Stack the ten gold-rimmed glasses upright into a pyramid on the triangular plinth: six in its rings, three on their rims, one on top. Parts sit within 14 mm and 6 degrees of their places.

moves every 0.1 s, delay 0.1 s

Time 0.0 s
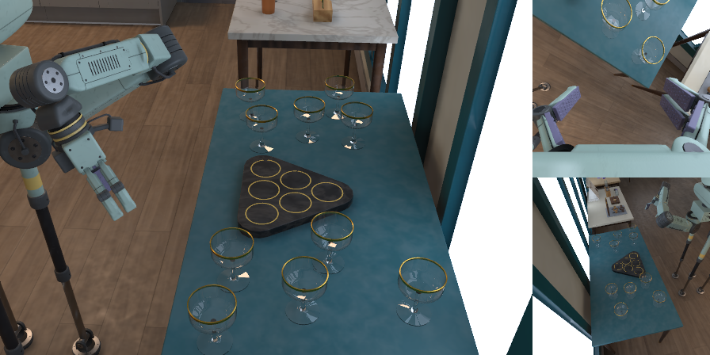C536 R433662452539591490545472415120e443628539

hold
R500500499500501500500
R501502497501504500500
R501506492502511499500
R501511486504518498500
R500514481506524497500e507509489
R500517477506529496500
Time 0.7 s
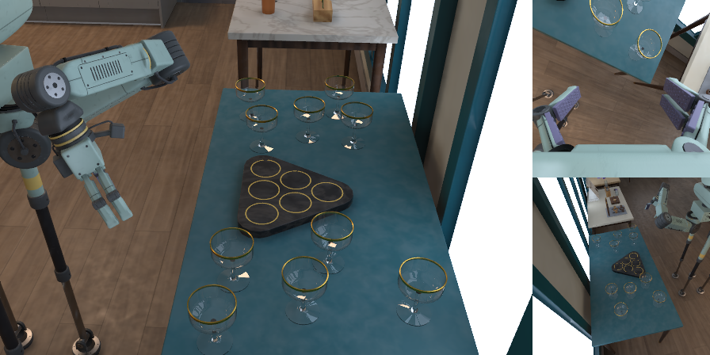C536 R434664449539591487531474408120e445631536

R498519474507533494500
R496521473507535493500
R495521473507535493500
R493520474507534493500
R492518476506531493500
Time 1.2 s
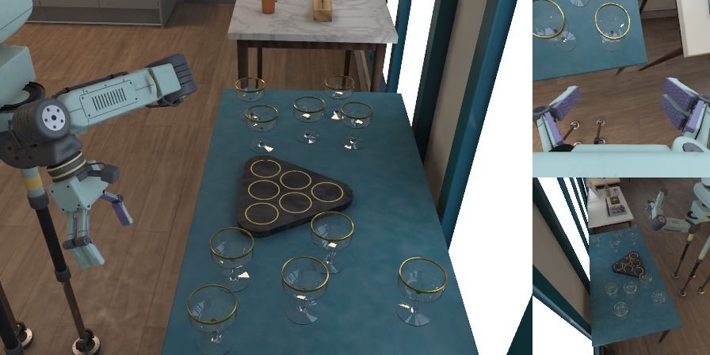C536 R432674435537590476471487405120e450640528

R493516480505526493500
R494512485503520495500
R496507492502512497500
R498503496
R499500499500501500500
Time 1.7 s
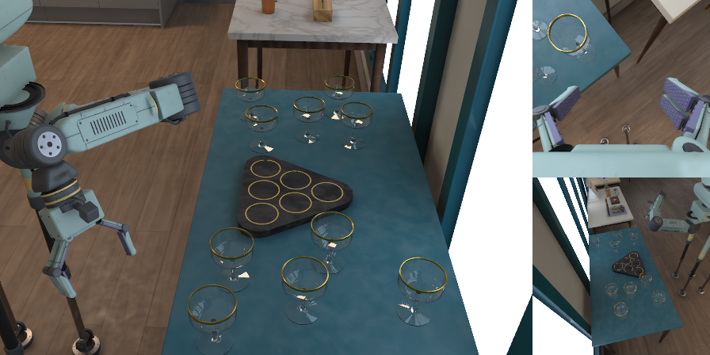C536 R429682426535588469433500425120e452645521

hold
R500500501
hold
hold
B502501502
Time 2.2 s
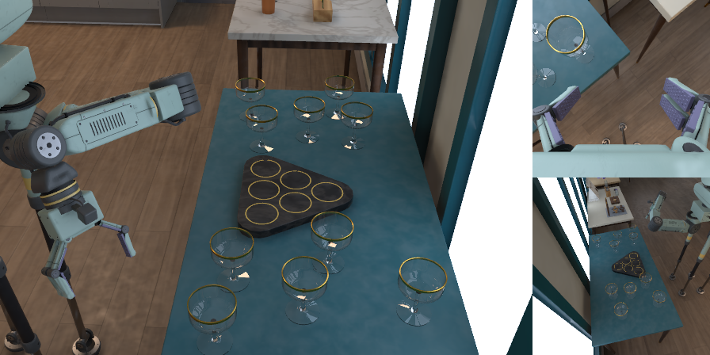C536 R429682425534588468433500426120e452646521

B511504511
B524510526
B538517540
B546521549
B549522552
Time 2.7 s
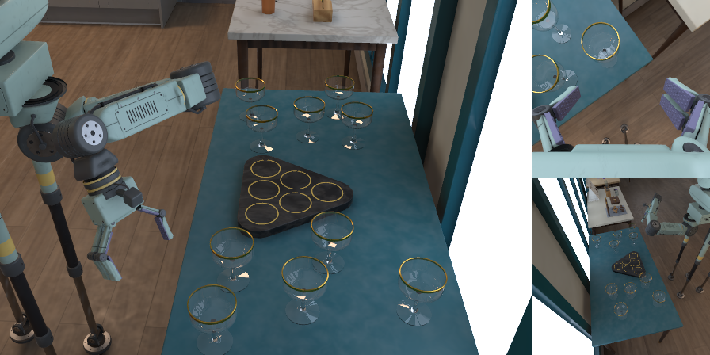C536 R450682439537588472440500420120e462645533

B546520550
B536516539
B523510525
B508504509
hold
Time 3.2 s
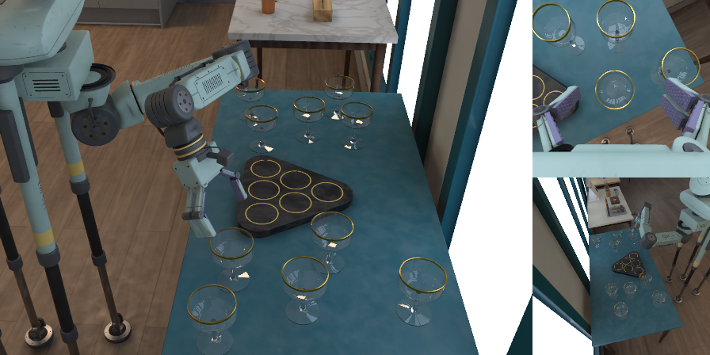C536 R482682466540589477451499413120e482646564

hold
hold
hold
hold
R504520503500500500495
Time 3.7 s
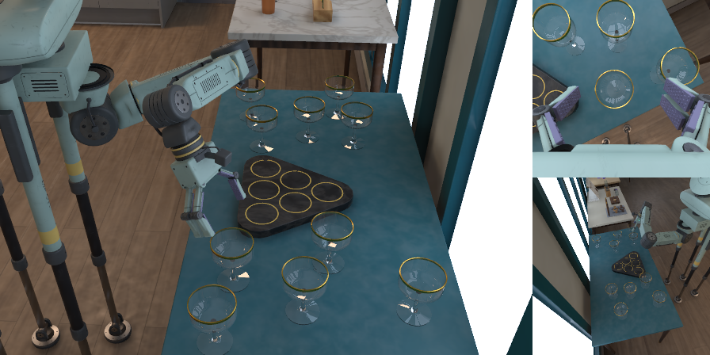C536 R481682465541588477451500413120e482646564

R509540506
R510545506
R507538505e501518509
R503529503
R501520501500500500471
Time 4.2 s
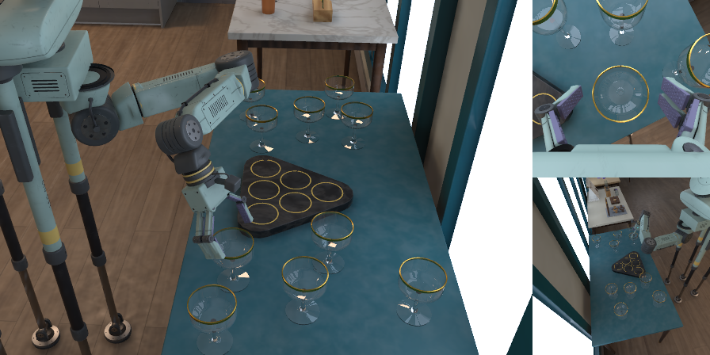C536 R485700468541588477451500413115e483655568

R500513500
R500509500
hold
R500501500
hold
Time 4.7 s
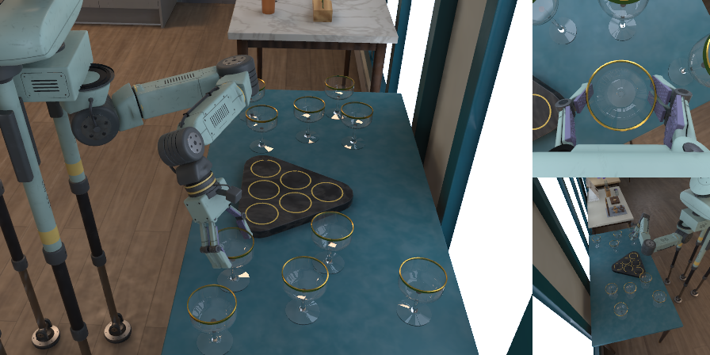C536 R485706468541588477451500413090e484658569

hold
R501491506500500500495
R503481514500499500500
R507475527500498500500
R510475538500497500500
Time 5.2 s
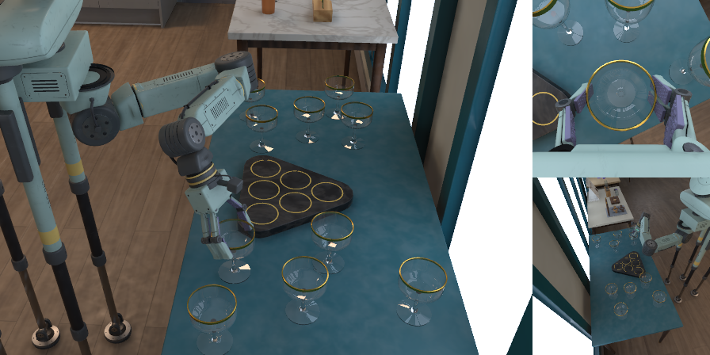C536 R486701472541588477452500412090e482657572

R513477547500496500500e478497547
R515481551500495500500e474500548
R516487551500495500500e472505546
R516491553501495500500e469507545
R515494554501494500500
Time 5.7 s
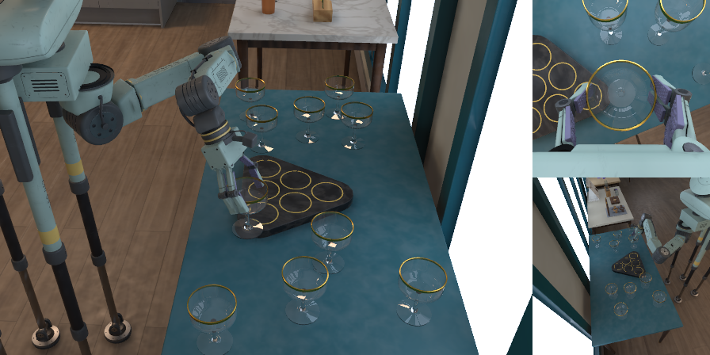C536 R493691498542588480459499409090e471657595

R514496554500494500500
R513498554500494500500
R511499554501495500500
R508500552501495500500e461514530
R506501550500496499500e460513525
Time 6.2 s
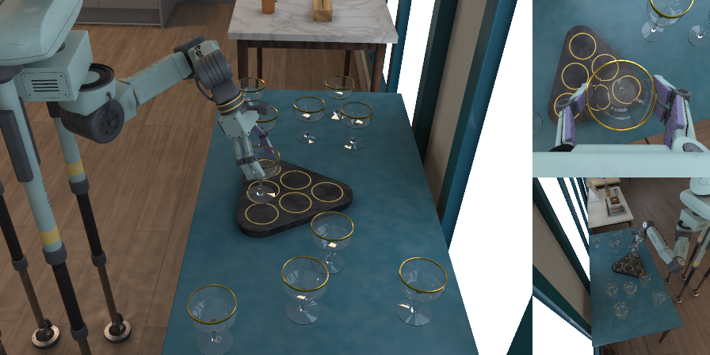C536 R500690529544588485468500405090e447667619

R504505541500497500500
R502508527501498500500
R501506513
R500502504
hold
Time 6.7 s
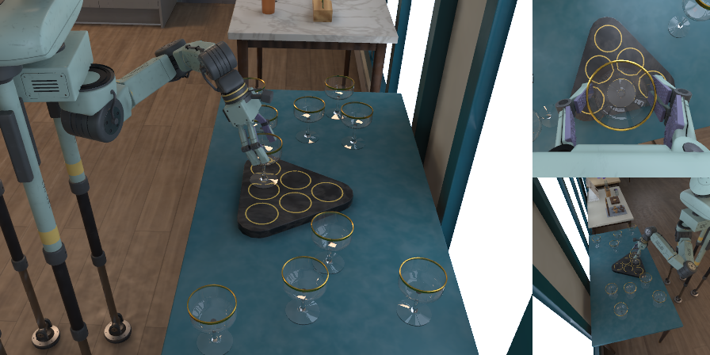C536 R501692542545588487471500404090e436672625

hold
hold
hold
R500506500
R500513500
R499516499
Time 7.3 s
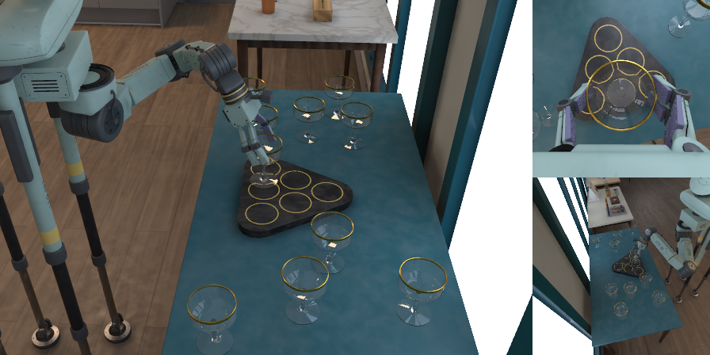C536 R501693542545588487471500404090e436673625

R499514499
R499511499
R500506500500500500510
hold
hold
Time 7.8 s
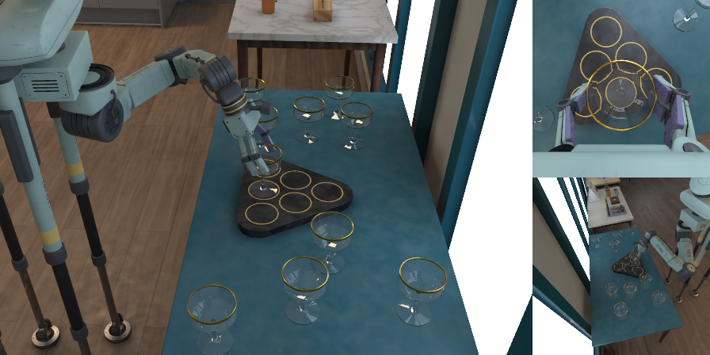C536 R501700542545588487471500404094e435677626

R500500500
hold
hold
R500488501500500500514
R500475504500499500500
R499466514500495500500e496479503
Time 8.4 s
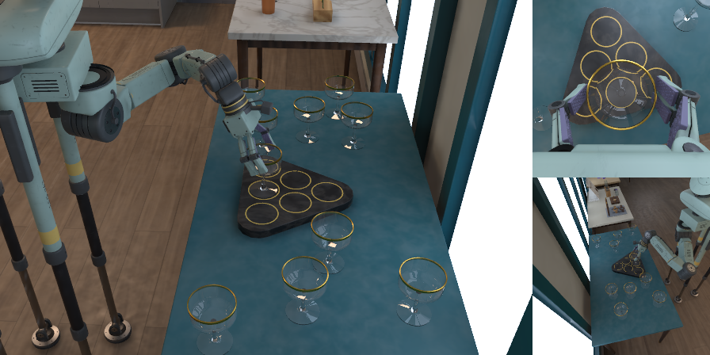C536 R501697542545588487472500404102e436674626

R498464525500490500500
R499473535500486500500
R500486541500483500500e477490508
R500494541500481500500e476492508
R500498539500481500500e477493507
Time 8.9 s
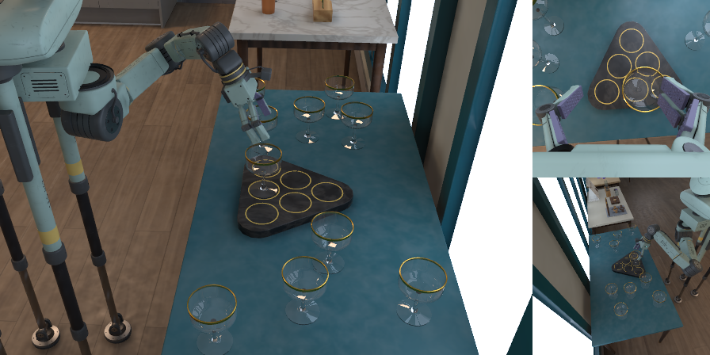C536 R500684556547588496491500400114e428668629

R500500537500481500500e473484507
R500502537500480500500e474481505
R499502536500480500500e477485504
R498504537500481500500
R498505537500481500500
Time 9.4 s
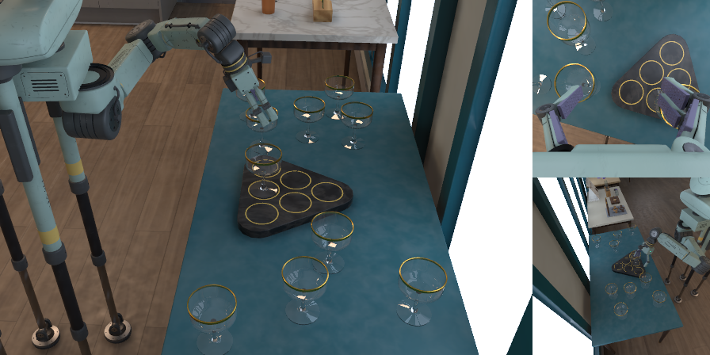C536 R500684577545588512527500404114e415661632

R498506538501481500500
R498509540501481500500e485499502
R498512540500483500500e479487500
R498517532500487500500e480488500
R499519519501491500500e489497501
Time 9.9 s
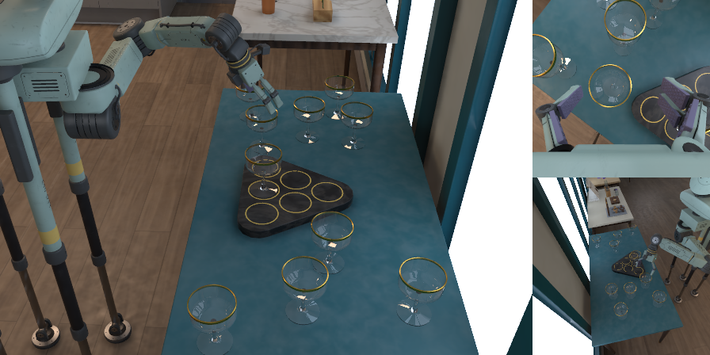C536 R499688598538588527558500419114e406659633

R500514508501495500500e497503501
R500505502
R500500500500500500500
hold
R500502500
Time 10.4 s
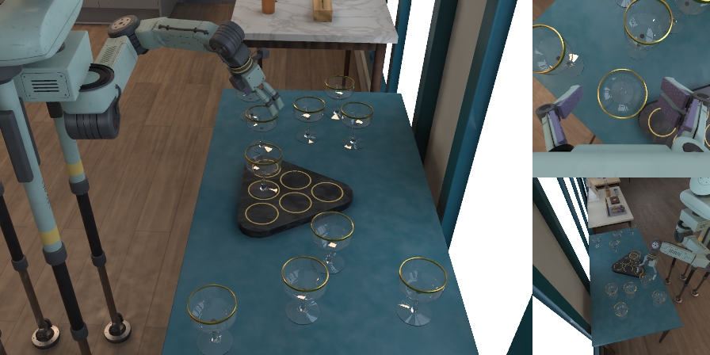C536 R499693603536588531565500424114e403659633

R500514500
R501525499
R501525499
R500519499500500500472
R500513500
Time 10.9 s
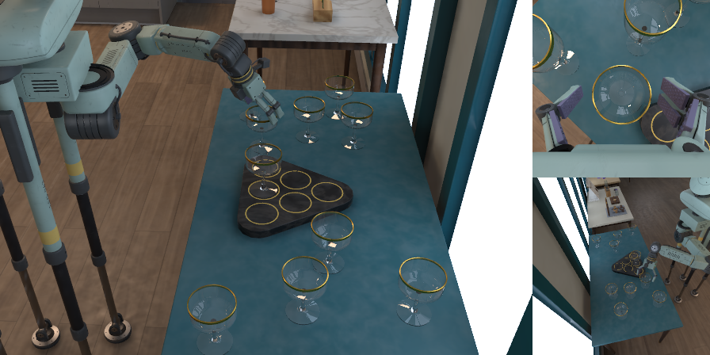C536 R499701603536588531565500424114e403663633

R500509500
R500505500
hold
hold
R500489499
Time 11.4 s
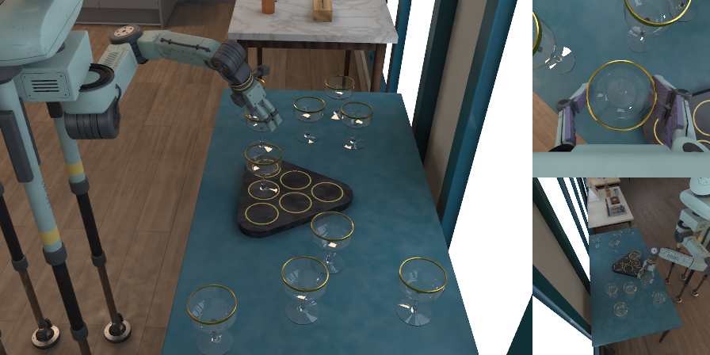C536 R499706603536588531565500424090e403666634

R500477495
R501467485500498500495e513476497
R502465474500496500500
R503474462500495500500e529463490
R504485452500494500500e535459485
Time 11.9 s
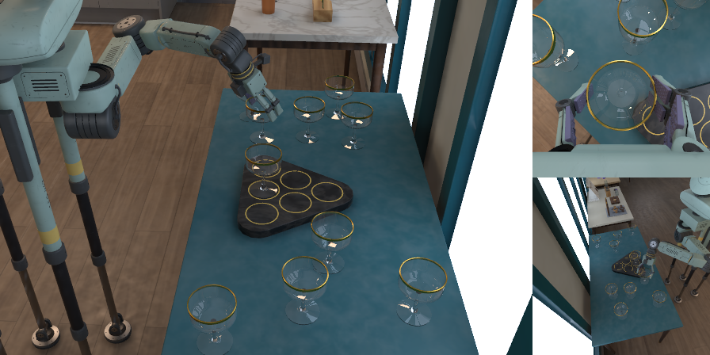C536 R499693597535588531567500426090e408657632

R504493448500494500500e542465481
R504498450500495500500e543478481
R503505461500496500500e535489485
R502509474e524495489
R501506488499499500500e511500496
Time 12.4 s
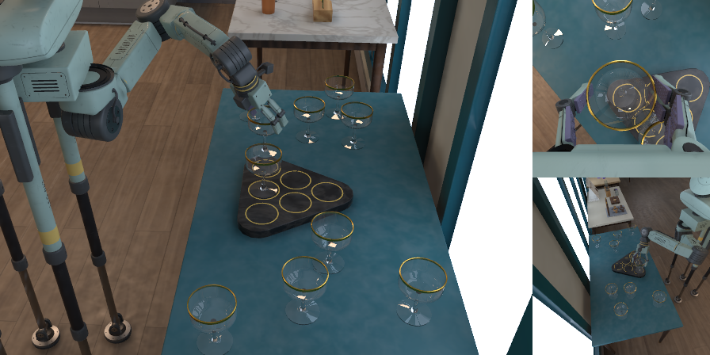C536 R501690572532588535574500433090e429642623

hold
R500500500
hold
R500501500
R500506498
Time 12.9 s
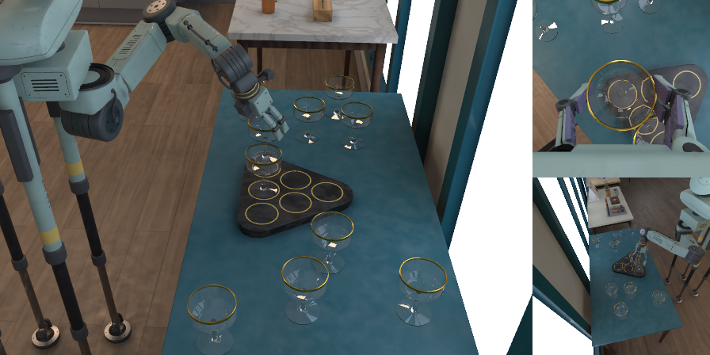C536 R502692569531588535575500434090e432642622

R500512496
R500515495
R500514496
R500510498
R499506499500500500510
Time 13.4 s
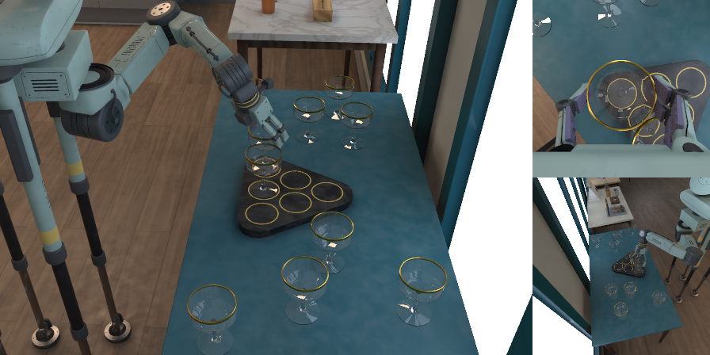C536 R502698567531588535575500434090e434645622

hold
R500501500
hold
hold
hold
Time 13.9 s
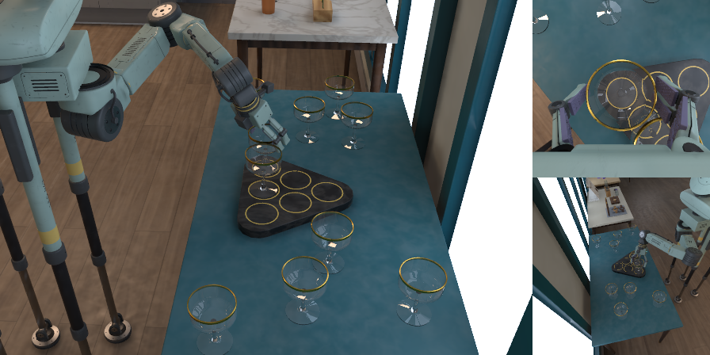C536 R502700567531588535575500434100e434646622

R501488502500500500514
R504476506
R511471516500502500500e487489502
R519473527500505500500
R525479538501508499500
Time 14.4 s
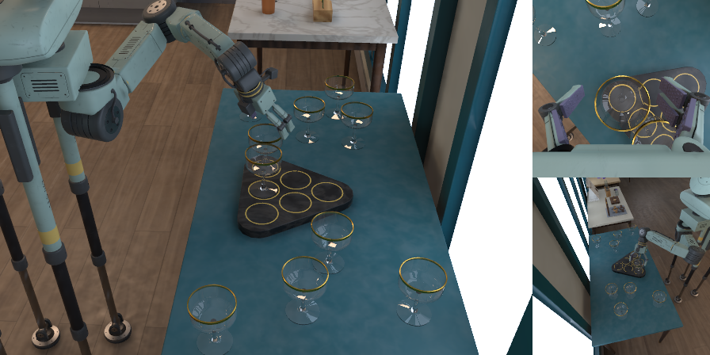C536 R506689574532588534572500431114e430642623

R528488544501511499500
R529495545501513499500e481514511
R530498546501514498500e483515510
R530501546501515498500e486517509
R531503547501515498500e491518507
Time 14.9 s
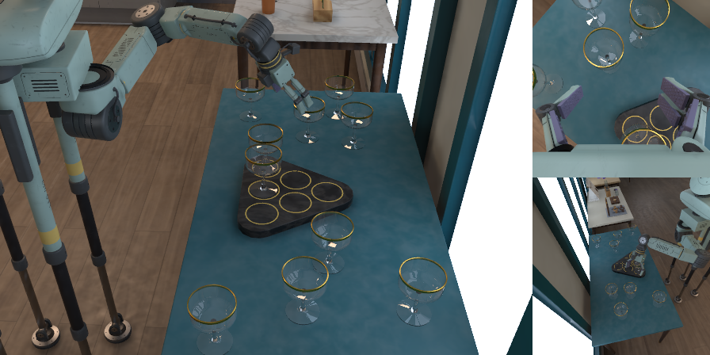C536 R520685595540587527556500417114e422648627

R530507545501513498500e495517505
R527510541501511498500e498518504
R519516528501508498500
R512520516501505498500
R505514506
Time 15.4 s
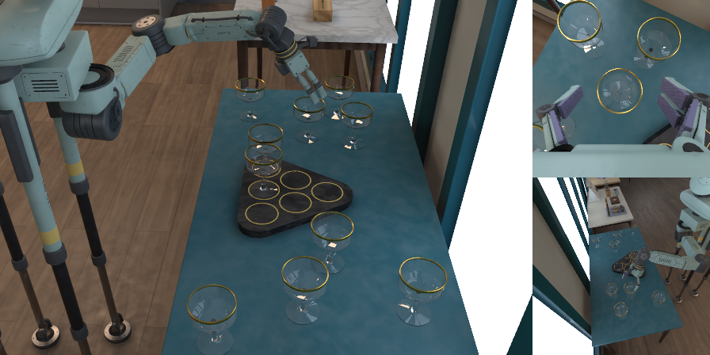C536 R533691615547586519539500408114e420657630

R501506502
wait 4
R500500499
hold
hold
hold
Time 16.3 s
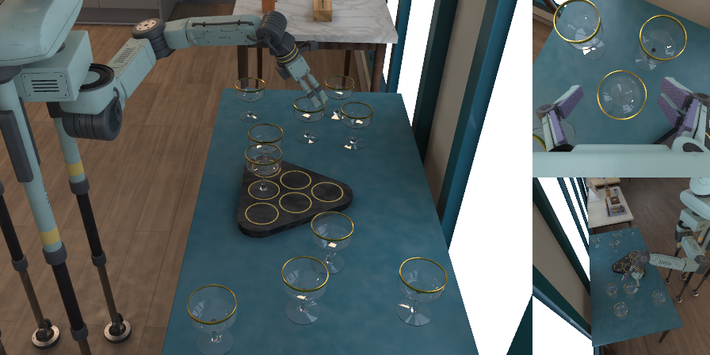C536 R534693616548586519538500408114e420660630

R500513499
R500526499500501500500
R501528499
R500520500500500500472
R500513500e498504501
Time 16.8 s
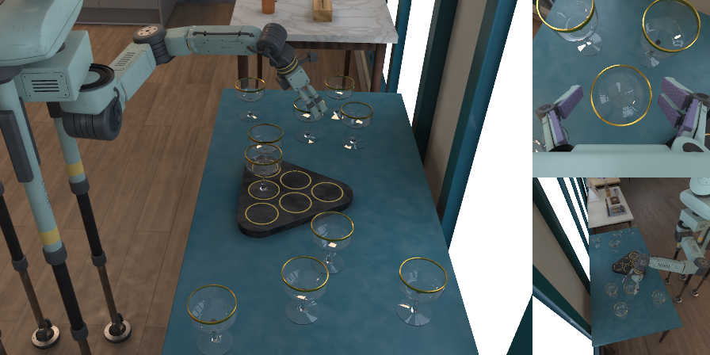C536 R534702616548586519537500407114e420664631

R500509500
R500505500
hold
hold
hold
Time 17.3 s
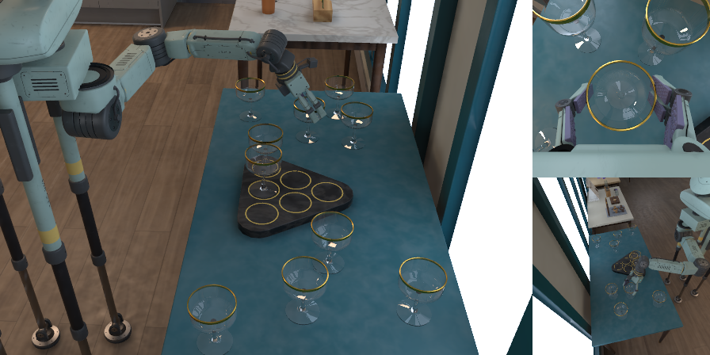C536 R534706616548586519538500407090e419666631

hold
R500500500500500500495
hold
hold
R499490494
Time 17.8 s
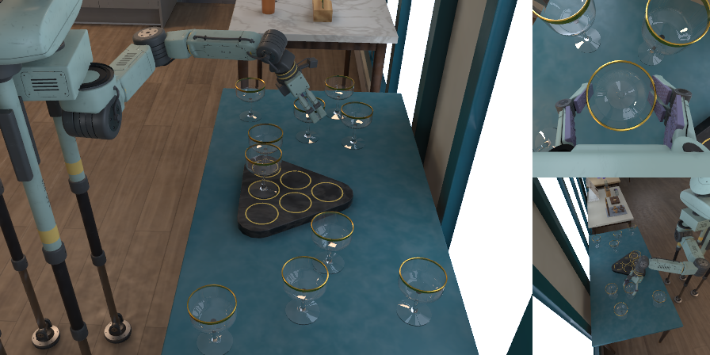C536 R534706616548586519538500407090e419666631

R498480486
R497474473500501500500
R496475461500503500500e510482495
R495478452500503500500e513483494
R495482448500503500500e517484492
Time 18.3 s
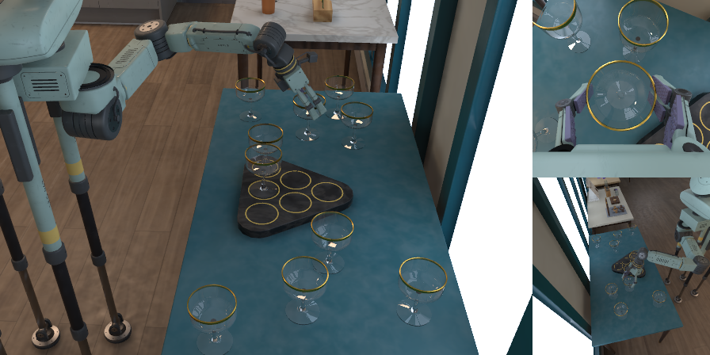C536 R532695603548586518535500406090e422661630

R496486447500504500500e520486491
R496491446500504501500e522488490
R495493446500504500500e522488489
R493495446500504500500
R490497448499504500500
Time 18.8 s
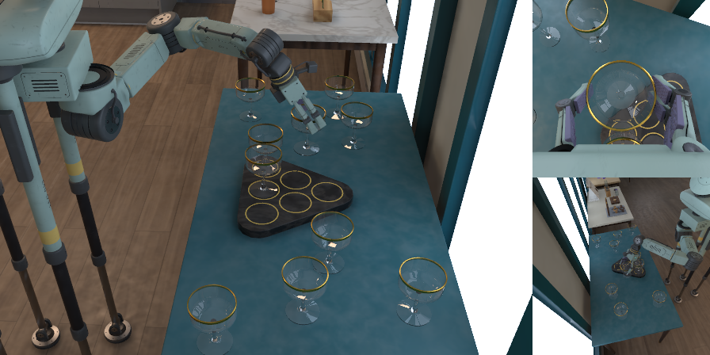C536 R530690574549586516529501404090e433653625

R487501450499503500500
R487506463500502500500
R490508476e509496494
R494506489
hold
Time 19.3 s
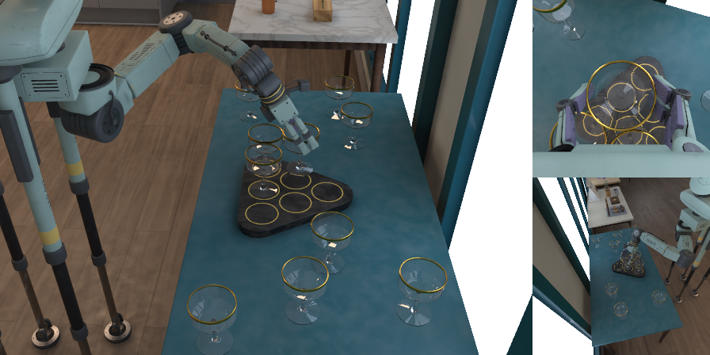C536 R524692554550586513525500403090e442650620

R500500500
hold
R500501500
R498506500
R496511500
